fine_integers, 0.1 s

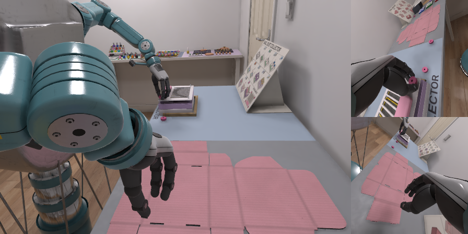R 432 -334 166, 0 0 -100, 34 94 0, 26, tips 15 26 124, 24 67 126, 6 67 125. L 315 402 92, 1 -1 -100, -71 70 -1, 17, tips 15 -30 124, 24 -63 125, 6 -61 125. Base. Camera 514 -613 418, -13 91 -39, 99 11 -6
43183,-33412,16632,-5484,-30920,-12,2603,1543,2636,12433,2416,6748,12569,627,6730,12506,31536,40191,9152,-12156,28909,-121,1724,1493,-2955,12423,2377,-6286,12504,645,-6073,12550,0,0,0

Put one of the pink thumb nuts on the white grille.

43201,-33371,16657,-5483,-30920,-10,2630,1543,2646,12433,2414,6753,12567,624,6736,12503,31536,40196,9147,-12150,28922,-114,2474,1519,-2518,12458,2408,-6701,12547,650,-6441,12580,0,-1,0
